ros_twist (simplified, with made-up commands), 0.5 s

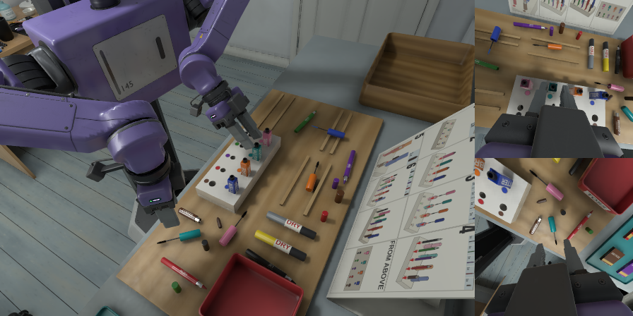R 450 -203 134, 0 0 -100, 82 -57 0, 39. L 431 62 111, 62 12 -78, 19 -98 0, 30. Base. Camera 773 -312 610, -49 46 -74, 74 67 -7

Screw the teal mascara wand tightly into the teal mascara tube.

right_twist: {linear: {x: 0.000, y: -0.001, z: -0.094}, angular: {x: -0.01, y: 0.01, z: 0.00}}
right_gripper: {position: 0.030}
left_twist: {linear: {x: 0.096, y: -0.066, z: 0.200}, angular: {x: -0.09, y: 1.01, z: -0.28}}
left_gripper: {position: 0.030}
cmd_vel: {linear: {x: 0.000, y: 0.000}, angular: {z: 0.000}}
